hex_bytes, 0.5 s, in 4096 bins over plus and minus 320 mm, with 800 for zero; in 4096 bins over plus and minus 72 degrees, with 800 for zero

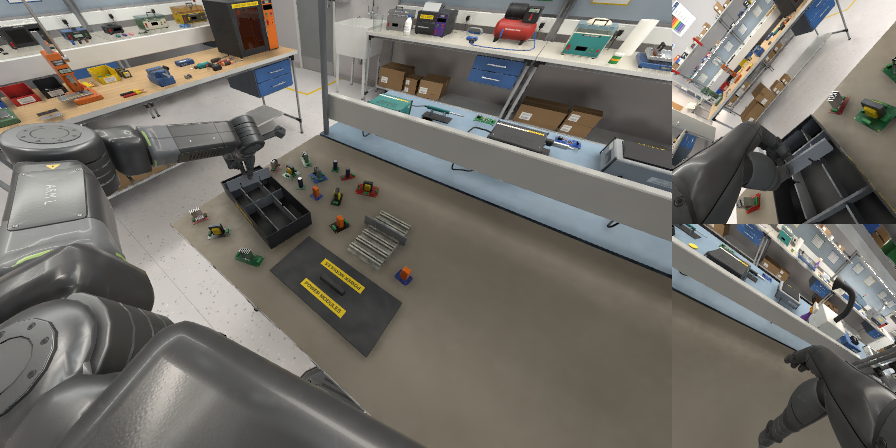R 535 247 107, 0 100 0, 79 0 62, 96, tips 15 -12 123, 21 106 124, 4 106 125, -13 107 122, -28 104 102. L -293 462 606, -10 99 1, 63 7 -78, 0, tips 15 -41 124, 23 -54 126, 6 -54 125, -10 -42 56, -22 -41 51. Base. Head 23 49. Camera 1422, 0 76 64, 100 1 0

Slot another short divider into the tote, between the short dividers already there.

8008008008008008000008008008008008008008008008008008008008008008007FD7F78048078087FCFF1800800800800800800800800800800800800800800800800800800800800
